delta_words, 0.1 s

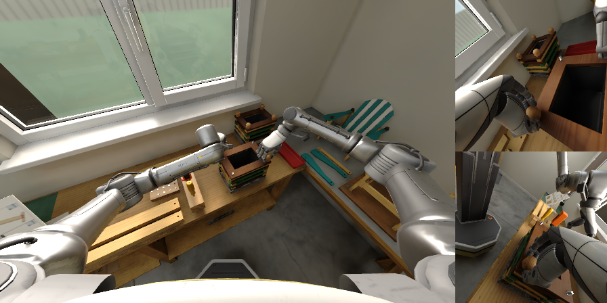R 202 599 479, 0 100 1, -91 1 -41, 27, tips 15 29 135, 25 72 136, 7 72 136, -11 71 132. L -33 594 516, 2 100 -1, -20 0 -98, 28, tips 15 -28 134, 25 -71 136, 7 -72 135, -11 -70 132. Base. Head 0 49. Camera 787, 0 75 66, 100 0 0

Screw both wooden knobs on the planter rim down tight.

R left 1 up 1 near 1 tipnear 1 ccw 18 close 3t500503499i500498500m500498500r500497500 L down 1 ccw 18 tipleft 1 close 15t500495499i499502499m500501500r500503500 B500500500 E499500
